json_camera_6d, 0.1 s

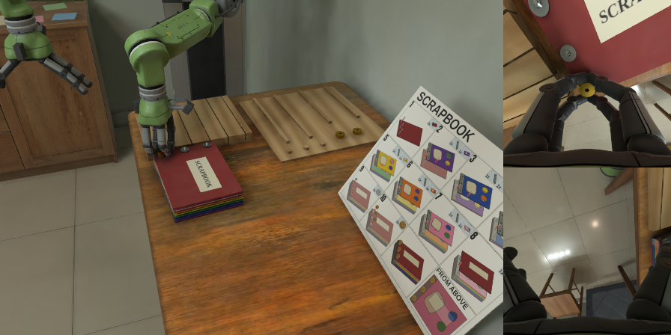R -491 -175 1011, 0 81 59, 100 -2 3, 126, tips 18 -100 127, 18 103 129, -18 101 129, -18 -103 128. L -223 -44 1063, 0 80 59, -12 59 -80, 0, tips 18 6 146, 18 -6 146, -18 -5 146, -18 7 147. Base. Camera 654, 0 -81 -59
{"right": {"position": [-0.491, -0.175, 1.011], "rotation": [-0.037, -0.589, 0.807, 0.999, -0.022, 0.030], "gripper": 0.126, "thumb": [0.018, -0.100, 0.127], "index": [0.018, 0.103, 0.129], "middle": [-0.018, 0.101, 0.129], "ring": [-0.018, -0.103, 0.128]}, "left": {"position": [-0.223, -0.044, 1.063], "rotation": [0.992, 0.074, -0.099, -0.124, 0.590, -0.798], "gripper": 0.000, "thumb": [0.018, 0.006, 0.146], "index": [0.018, -0.006, 0.146], "middle": [-0.018, -0.005, 0.146], "ring": [-0.018, 0.007, 0.147]}, "base": [0.000, 0.000, 0.000]}

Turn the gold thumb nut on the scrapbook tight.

{"right": {"position": [-0.491, -0.175, 1.011], "rotation": [-0.037, -0.589, 0.807, 0.999, -0.021, 0.030], "gripper": 0.126, "thumb": [0.018, -0.101, 0.127], "index": [0.018, 0.103, 0.129], "middle": [-0.018, 0.102, 0.129], "ring": [-0.018, -0.102, 0.128]}, "left": {"position": [-0.224, -0.043, 1.063], "rotation": [0.822, 0.336, -0.459, -0.569, 0.487, -0.663], "gripper": 0.000, "thumb": [0.018, 0.006, 0.145], "index": [0.018, -0.003, 0.144], "middle": [-0.018, -0.003, 0.144], "ring": [-0.018, 0.004, 0.144]}, "base": [0.000, 0.000, 0.000]}
